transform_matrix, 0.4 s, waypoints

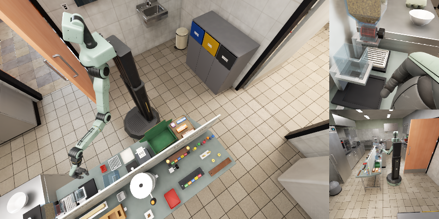R 702 376 180, 0 50 -87, 94 -29 -16, 16, tips 19 31 149, 20 81 150, 8 53 90, -13 48 79. Base. Camera 167 831 1353, -26 -33 -91, -73 68 -4
matrix: 0.331 0.944 -0.001 0.702 0.820 -0.287 0.495 0.376 0.467 -0.165 -0.869 0.180; gripper: 0.016; thumb: 0.019 0.031 0.149; index: 0.020 0.081 0.150; middle: 0.008 0.053 0.090; ring: -0.013 0.048 0.079
base: 0.000 0.000 0.000

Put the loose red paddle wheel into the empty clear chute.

matrix: 0.440 0.889 -0.130 0.620 0.865 -0.380 0.327 0.361 0.241 -0.257 -0.936 0.145; gripper: 0.005; thumb: 0.019 0.039 0.149; index: 0.021 0.073 0.150; ring: -0.013 0.048 0.080
